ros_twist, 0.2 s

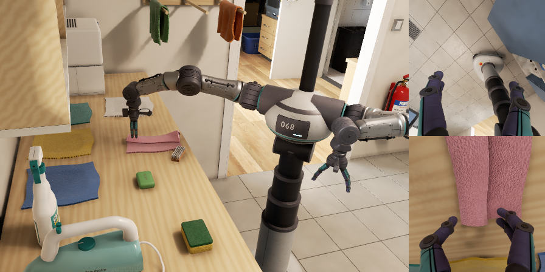R 201 -585 52, -5 -3 -100, 82 56 -5, 52, tips 0 -32 96, 8 32 97, -8 31 97. L 276 170 130, 0 0 -100, 0 -100 0, 83, tips 0 50 96, 8 -49 97, -8 -49 97. Camera 1260 205 740, -80 -37 -47, -45 89 6

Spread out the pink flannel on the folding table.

right_twist: {linear: {x: -0.020, y: -0.021, z: -0.042}, angular: {x: 0.09, y: -0.16, z: 0.02}}
right_gripper: {position: 0.053}
right_thumb: {thumb_x: 0.000, thumb_y: 0.000, thumb_z: 0.000}
right_index: {index_x: 0.000, index_y: 0.000, index_z: 0.000}
right_middle: {middle_x: 0.000, middle_y: 0.000, middle_z: 0.000}
left_twist: {linear: {x: 0.000, y: 0.000, z: 0.000}, angular: {x: 0.00, y: 0.00, z: 0.00}}
left_gripper: {position: 0.083}
left_thumb: {thumb_x: 0.000, thumb_y: 0.000, thumb_z: 0.000}
left_index: {index_x: 0.000, index_y: 0.000, index_z: 0.000}
left_middle: {middle_x: 0.000, middle_y: 0.000, middle_z: 0.000}
